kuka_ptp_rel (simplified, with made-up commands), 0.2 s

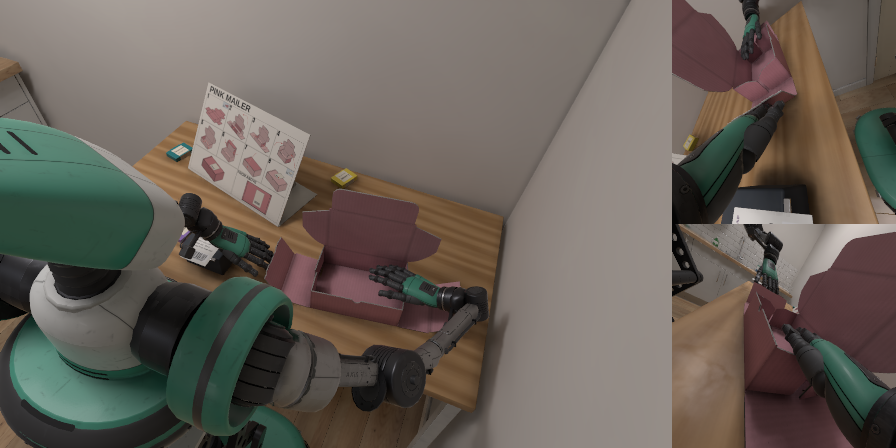R joints 30 41 -10 43 100 -97 -100, 434 -369 11, -4 43 -90, 25 88 41, 30, tips 58 103 75, 27 144 97, 4 153 102, -17 145 97, -40 123 85. L joints 56 51 -82 120 61 -52 0, 346 53 48, -3 8 -100, -36 93 9, 29, tips 55 -104 74, 27 -143 97, 4 -151 104, -17 -145 97, -40 -123 85. Torso joints 357. Base. Camera -160 -376 937, 64 20 -74, 37 -93 6

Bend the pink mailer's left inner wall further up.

R: PTP_REL {A1 -0.10, A2 0.04, A3 0.05, A4 0.13, A5 0.05, A6 0.00, A7 0.03}
R: GRIP(30.8)
L: PTP_REL {A1 0.44, A2 -3.24, A3 0.29, A4 -1.56, A5 -0.30, A6 -0.62, A7 0.46}
L: GRIP(29.1)
L: SET_middle({middle_x 0.9, middle_y 0.4, middle_z 1.5})
